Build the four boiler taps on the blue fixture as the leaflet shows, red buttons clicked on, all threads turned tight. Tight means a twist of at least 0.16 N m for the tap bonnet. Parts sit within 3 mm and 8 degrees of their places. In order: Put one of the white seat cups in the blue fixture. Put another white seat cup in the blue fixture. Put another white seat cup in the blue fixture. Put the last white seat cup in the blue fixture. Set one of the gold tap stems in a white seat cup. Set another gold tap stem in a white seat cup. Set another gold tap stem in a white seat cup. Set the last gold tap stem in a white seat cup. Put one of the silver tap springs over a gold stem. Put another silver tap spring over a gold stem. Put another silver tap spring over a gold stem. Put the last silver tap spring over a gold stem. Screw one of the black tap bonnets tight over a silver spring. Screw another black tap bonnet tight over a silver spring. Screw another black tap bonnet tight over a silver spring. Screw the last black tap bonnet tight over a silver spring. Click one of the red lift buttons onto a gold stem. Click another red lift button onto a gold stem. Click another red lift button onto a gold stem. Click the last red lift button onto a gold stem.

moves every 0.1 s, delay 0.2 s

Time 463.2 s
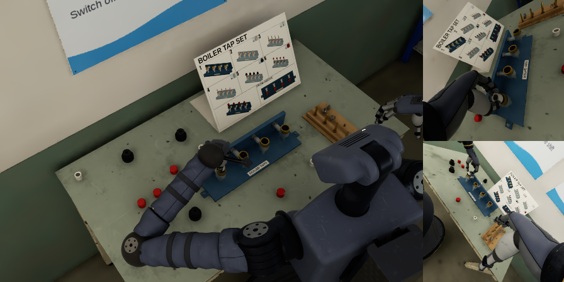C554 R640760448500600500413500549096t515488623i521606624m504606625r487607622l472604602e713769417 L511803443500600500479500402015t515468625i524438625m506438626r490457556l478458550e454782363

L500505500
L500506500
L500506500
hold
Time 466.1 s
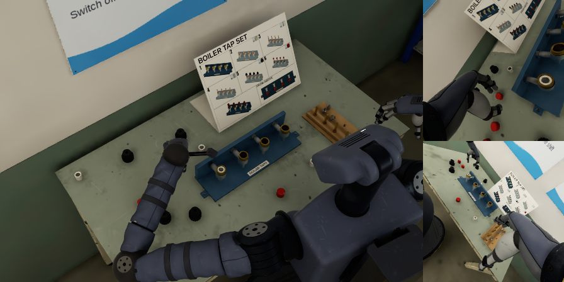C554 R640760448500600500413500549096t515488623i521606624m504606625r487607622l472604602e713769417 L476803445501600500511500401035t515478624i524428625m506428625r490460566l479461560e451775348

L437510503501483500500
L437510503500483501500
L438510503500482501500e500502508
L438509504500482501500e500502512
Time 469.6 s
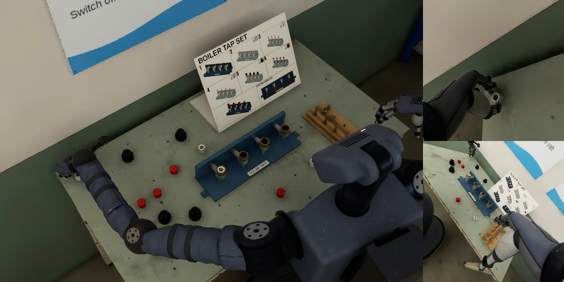C554 R640760448500600500413500549096t515488623i521606624m504606625r487607622l472604602e713769417 L387828450500600500583500444025t515474624i524434626m506434625r490460566l479461560e455780371

Li500506500m500505500
Lt500501500i499501500m500505500
Lt500496499i499503499m500501499
Lt501490498i499505498m500503498r500500498l500500498
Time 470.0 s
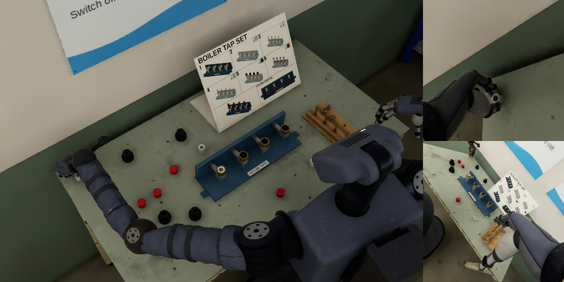C554 R640760448500600500413500549096t515488623i521606624m504606625r487607622l472604602e713769417 L387828450500600500583500444017t515472625i525441626m506440626r490460566l479461560e455780371

Lt501485496i499506497m500503497r500500497l501500497
L500496500t501489497i499505498
L501488500t501489497i499506498m500505498r500500497l501499497
L505480501500501500500r500500497
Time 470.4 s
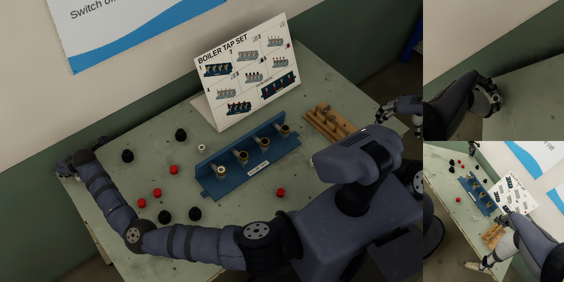C554 R640760448500600500413500549096t515488623i521606624m504606625r487607622l472604602e713769417 L387828450500600500583500444015t515471624i524441626m506440625r490460565l478461558e455780371

L512478501500503500500i498507498l501500498
L525479502500505500500t501489497i498507498r500500497l500500498
L541481502500507500500l500500498e495497474
L553484503500509499500t501488497m500506498r500499497l500500498e495496473
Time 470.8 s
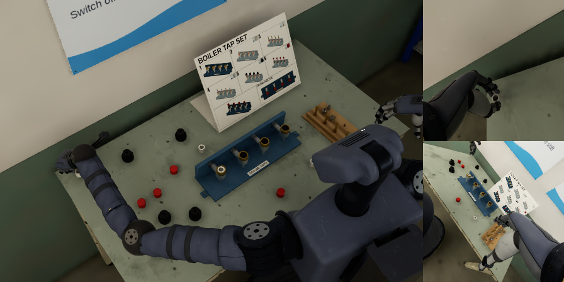C554 R640760448500600500413500549096t515488623i521606624m504606625r487607622l472604602e713769417 L390821450500600500582500442015t515471624i525441625m506440625r490460561l479460555e454779369

L561488504500511499500t501487497i498508498r500499497l500499498
L564491504500511499500t502485496i498509497m500507497
L565491504500511499500r500499498
L565490504500512499500l500499499
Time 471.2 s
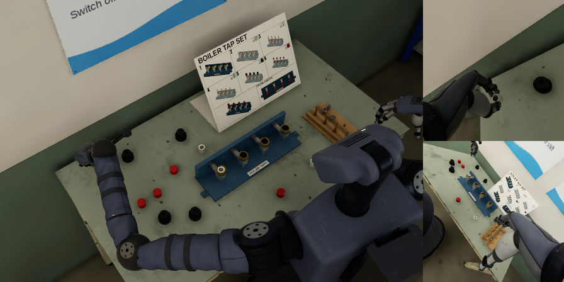C554 R640760448500600500413500549096t515488623i521606624m504606625r487607622l472604602e713769417 L410814451499600500574501433015t515471624i524441626m506440625r490459558l479460553e452778358

L565490504499512499500r499499499
L566491505499512499500
L566491505500512499500
L565491505500512499500r500498499
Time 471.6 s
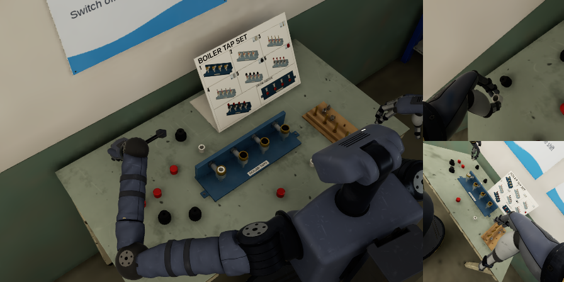C554 R640760448500600500413500549096t515488623i521606624m504606625r487607622l472604602e713768417 L437810452499600500562501421015t515471624i524441626m507440625r490459556l478459551e452778354

L565490504499511499500e502503517
L565490505499511499500
L565490505500512499500
L565491504500512499500
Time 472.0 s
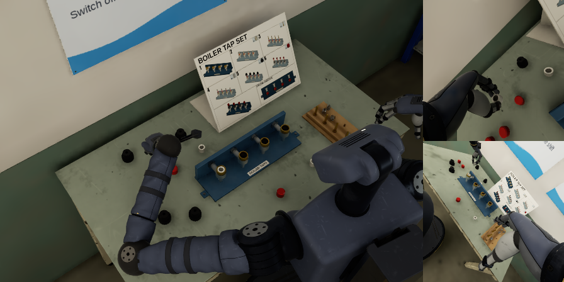C554 R640760448500600500413500549096t515488623i521606624m504606625r487607622l472604602e713768417 L465806454499600500548501412015t515471624i524441626m507440625r490457556l478458551e453780358

L564489504500511499500
L564489505499511500500
L564490505499512500500
L562492504500511499500e518502543
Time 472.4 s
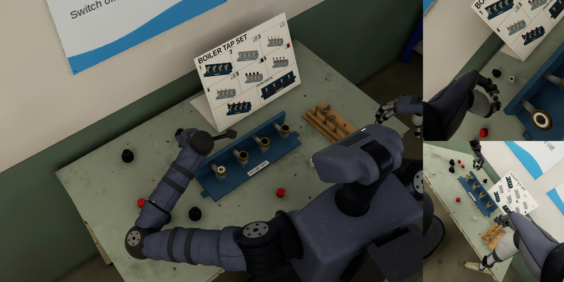C554 R640760448500600500413500549096t515488623i521606624m504606625r487607622l472604602e713768417 L493802455500600501532501405015t515471624i524441626m507440625r490457556l478458551e456783371

L557494503500510499500
L546498502500508500500
L533503502500506500500
L520508501500504499500
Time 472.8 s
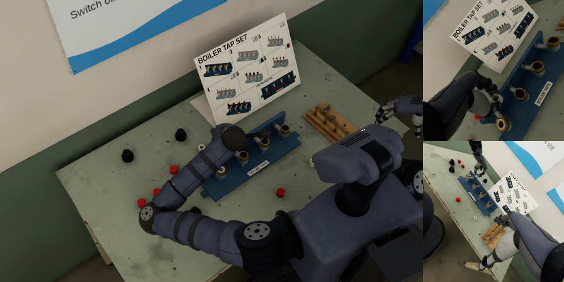C554 R640760448500600500413500549096t515488623i521606624m504606625r487607622l472604602e713769417 L519798457500600500517500401015t515471624i524441626m507440625r490457556l478458551e464785389

L510512501
L504510500500501500500
hold
L500501500
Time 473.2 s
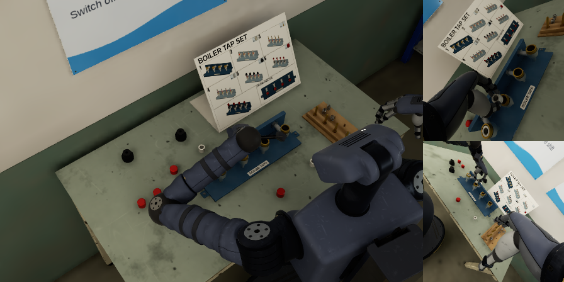C554 R640760448500600500413500549096t515488623i521606624m504606625r487607622l472604602e713768417 L529801458500600500511500401015t515471624i524441626m507440625r490457556l478458551e469788395

hold
hold
hold
L499501500499500497500
L499503501499500495500
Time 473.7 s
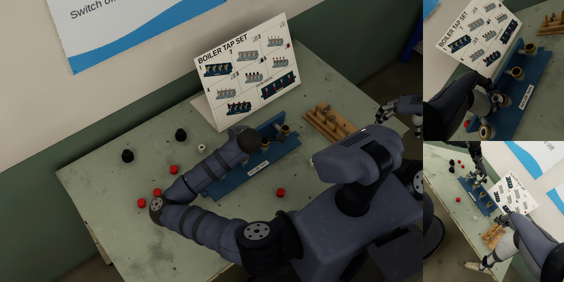C554 R640760448500600500413500549096t515488623i521606624m504606625r487607622l472604602e713769417 L529802458500600500510500401015t515471624i524441626m507440625r490457556l478458551e469788395

L499504501500500496500i499508498
L500505501500500498500
L500505501
L500505500
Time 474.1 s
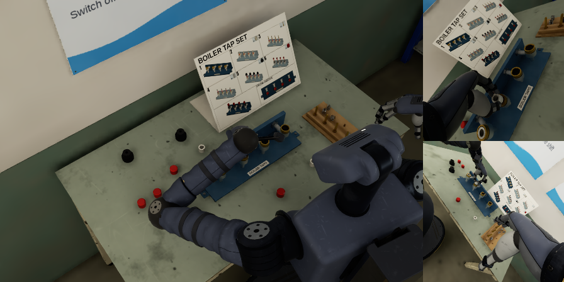C554 R640760448500600500413500549096t515488623i521606624m504606625r487607622l472604602e713769417 L529804458505600499510499401015t515471624i524441626m507440625r490457556l478458551e469789393

L500505500
L500505500
L499504500
hold
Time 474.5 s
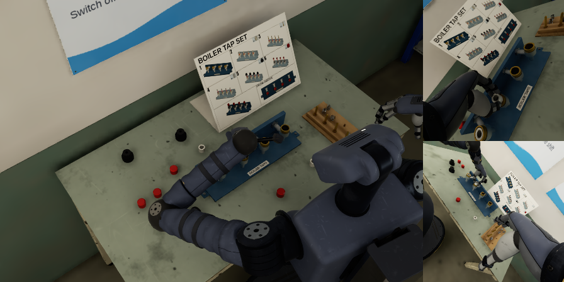C554 R640760448500600500413500549096t515488623i521606624m504606625r487607622l472604602e713769417 L529806458505600499510499401015t515471624i525441626m507440625r490457556l478458551e469791392

L500500499
hold
Lt501489497i499506498m499505498
Lt500496499i500502499m500502499
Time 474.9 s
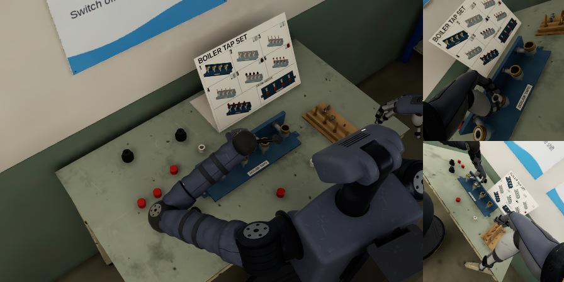C554 R640760448500600500413500549096t515488623i521606624m504606625r487607622l472604602e713769417 L529807458505600499510499401015t515471624i525441626m507440625r490457556l478458551e468791391

Lt500501500i500499500m500499500
Lt500502500i500498500m500498500
Lt500503500i499496500m500497500
Lt500504500i500496500m500496500
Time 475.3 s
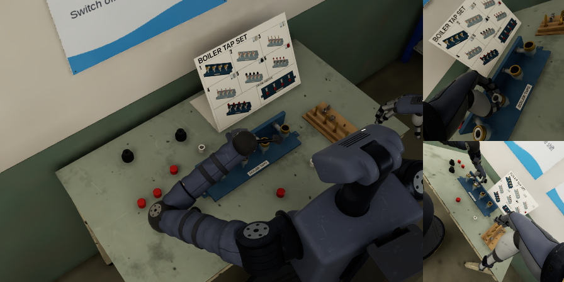C554 R640760448500600500413500549096t515488623i521606624m504606625r487607622l472604602e713769417 L529807458505600499510499401016t515472624i525441626m507440625r490457556l478458551e468791391

Lt500508500i499487499m500490500r500502504l501502502
Lt500505500i499490499l501502505
Lt500502500r500502507l500501504
Lr500500504l500501503
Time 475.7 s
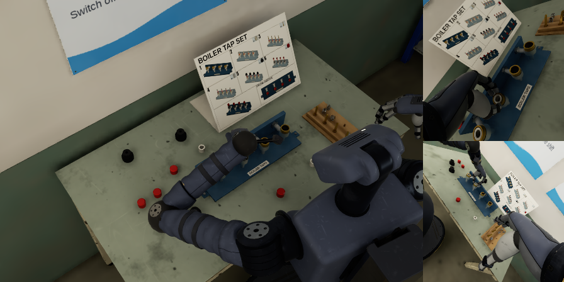C554 R640760448500600500413500549096t515488623i521606624m504606625r487607622l472604602e713769417 L529807458505600499510499401026t515476624i525435626m507434625r490457556l478459551e468791391

L500499500r500500502l500500502
L499493501r500500502
L498487502i500501500r500500502l500500502
L494485504500501500500
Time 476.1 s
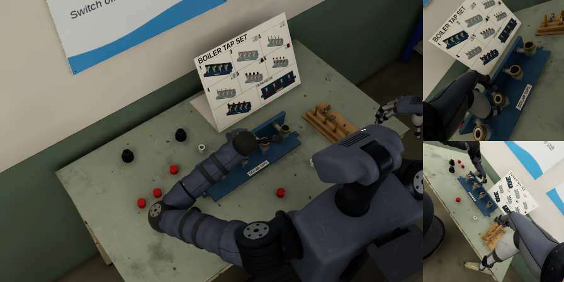C554 R640760448500600500413500549096t515488623i521606624m504606625r487607622l472604602e713769417 L529806458505600499510499401035t515479624i524428625m506428625r490459562l478461556e469791391

L488487506500502501500r500500502l500500502
L476494512500503501500l501500502
L466501519500504501500
L456509525500506501500r500501501
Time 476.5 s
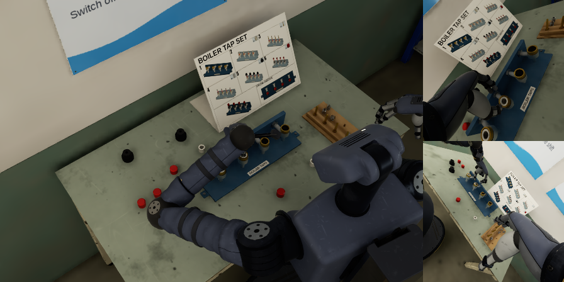C554 R640760448500600500413500549096t515488623i521606624m504606625r487607622l472604602e713769417 L527801460505600499509499400035t515478624i524428625m506428625r490459564l478461558e468788393

L450515528501507502500
L450522528501506502500
L455527525501505502500
L467532518501504502500e498505491
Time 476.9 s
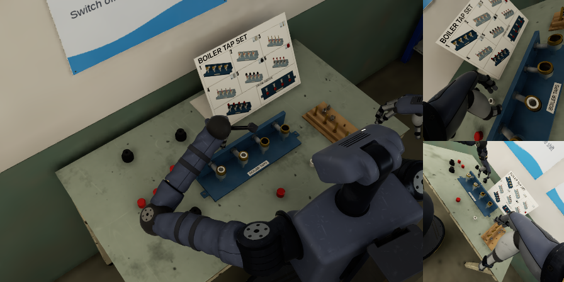C554 R640760448500600500413500549096t515488623i521606624m504606625r487607622l472604602e713769417 L509804470503600499501499400035t515478624i524429625m506428625r490460566l479461560e463786386

L479535511501503501500e500507491
L491531505
L497522502
L500512501
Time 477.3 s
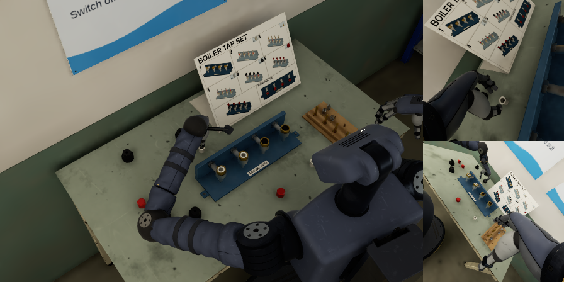C554 R640760448500600500413500549096t515488623i521606624m504606625r487607622l472604602e713769417 L494817478500600499494499400035t515478624i524429625m506428625r490460566l479461560e462788383

L500504500
hold
hold
hold
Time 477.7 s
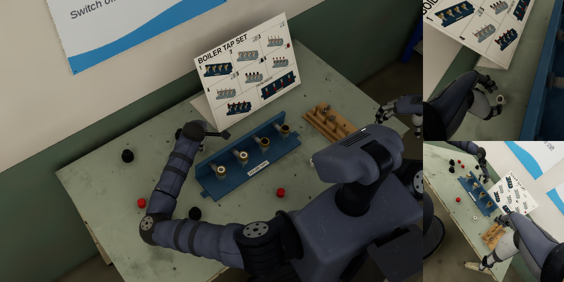C554 R640760448500600500413500549096t515488623i521606624m504606625r487607622l472604602e713768417 L494823479500600500494500400035t515478624i524429625m506428625r490460566l479461560e463790381

L501506500
L501512500
L500513499
L499510499
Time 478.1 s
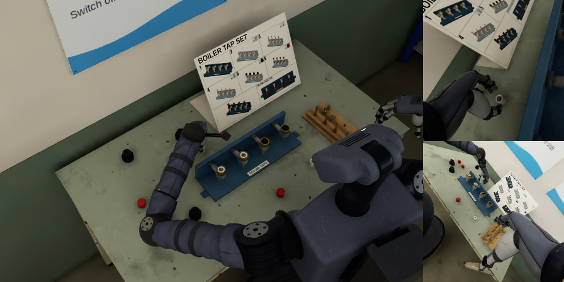C554 R640760448500600500413500549096t515488623i521606624m504606625r487607622l472604602e713768417 L494825479500600500494500400035t515478624i524429625m506428625r490460566l479461560e463791381

L500506499
hold
hold
L500500500
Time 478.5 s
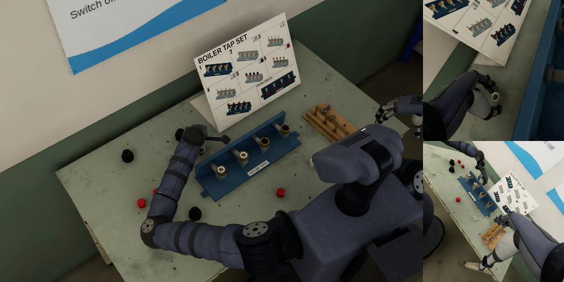C554 R640760448500600500413500549096t515488623i521606624m504606625r487607622l472604602e713768417 L494828478500600500494500400035t515478624i524429625m506428625r490460566l479461560e464793380

Lt500496500i500503500m500504500
Lt500495500i500504500m500505500
Li500504500m500505500
Lt500496500i500504500m500505500
Lt500496500i500504500m500505500
Lt500496500i500504500m500505500
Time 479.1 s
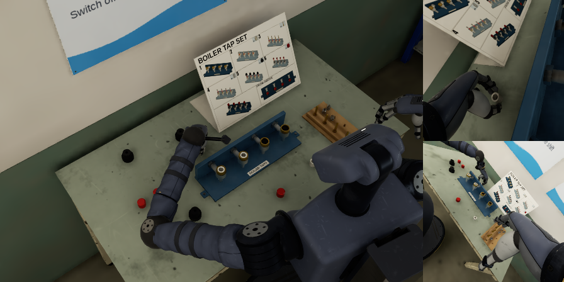C554 R640760448500600500413500549096t515488623i521606624m504606625r487607622l472604602e713768417 L494828478500600500494500400027t515474624i524432625m506433625r490460566l479461560e464793380

Lt500496500i500504500m500505500
Lt500496500i500504500m500505500
Lt500501500i500505500m500500499
Lt500495498i500501499m500502498
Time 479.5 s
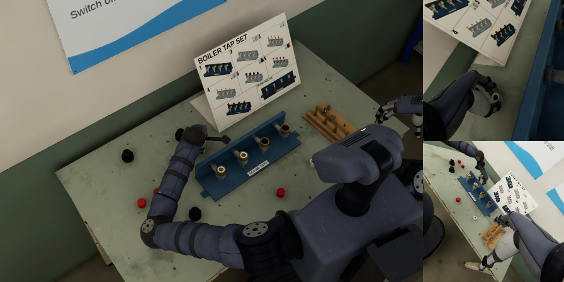C554 R640760448500600500413500549096t515488623i521606624m504606625r487607622l472604602e713768417 L494828478500600500494500400019t515471625i524436625m506438626r490460566l479461560e464793380

Lt501489497i499503499m500505498r500500497l500500498
Lt501485496i499503498m500506498
L500498500t501490498m500505499r500500497l501500497
L501491500r500500497l501499497
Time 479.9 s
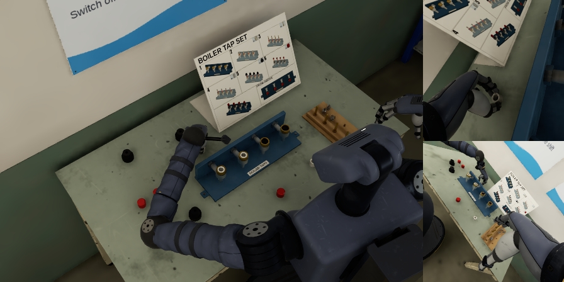C554 R640760448500600500413500549096t515488623i521606624m504606625r487607622l472604602e713768417 L494828478500600500494500400017t515470624i524437625m507439625r490460566l479461559e464793380

L503481500m499505498r500500497
L510470499r500500497l500500498
L519461498r500500497l500500498
L530456497
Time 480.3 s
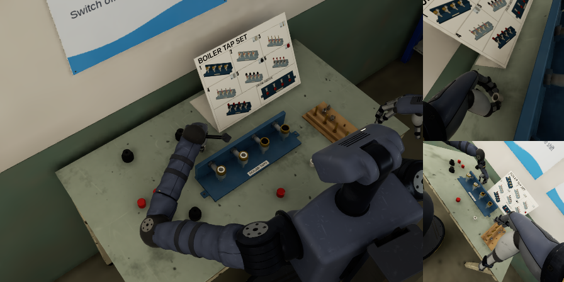C554 R640760448500600500413500549096t515488623i521606624m504606625r487607622l472604602e713768417 L494825478500600500494500400016t516469624i524437625m507439626r490460561l479460556e463791381

L540454496t500490497r500499497l500499498
L548457495t500488497i499505499m500505498l500499498
L551463494t500487496i499506499m500506498
L556473494t500487496r500499499l500499498e518488535
